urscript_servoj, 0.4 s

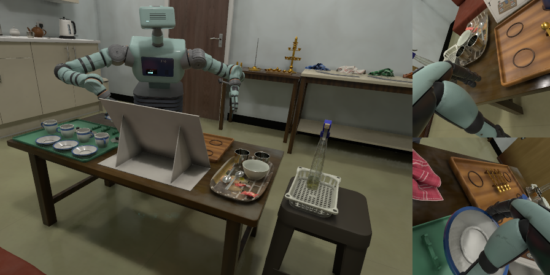R joints 54 72 -35 118 111 -68 -20, 500 -183 96, 0 0 -100, 9 100 0, 81, tips 13 -19 99, 18 93 102, 3 88 106. L joints -8 63 40 134 84 -83 48, 450 419 165, 0 0 -100, -100 0 0, 81, tips 13 11 103, 18 -89 104, 3 -89 105. Torso joints 20. Base. Camera 1774 108 497, -92 12 -36, 11 99 6
servoj([0.9444, 1.2585, -0.6150, 2.0588, 1.9340, -1.1950, -0.3508]) # right
rq_move(0) # right
set_thumb([0.013, -0.019, 0.099]) # right
set_index([0.018, 0.093, 0.102]) # right
set_middle([0.003, 0.088, 0.106]) # right
servoj([-0.1476, 1.0942, 0.6896, 2.3438, 1.4663, -1.4428, 0.8337]) # left
rq_move(0) # left
set_thumb([0.013, 0.011, 0.103]) # left
set_index([0.018, -0.089, 0.104]) # left
set_middle([0.003, -0.089, 0.105]) # left
set_torso([0.020])
set_base([0.000, 0.000, 0.0000])

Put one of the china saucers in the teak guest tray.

servoj([1.1463, 1.0132, -0.7983, 2.0924, 1.7531, -1.2812, -0.1025]) # right
set_thumb([0.013, -0.016, 0.100]) # right
set_index([0.018, 0.090, 0.103]) # right
set_middle([0.003, 0.085, 0.106]) # right
servoj([-0.1483, 1.0923, 0.6906, 2.3440, 1.4666, -1.4418, 0.8318]) # left
set_thumb([0.013, 0.010, 0.103]) # left
set_middle([0.003, -0.090, 0.105]) # left
set_base([0.000, 0.000, -0.0003])
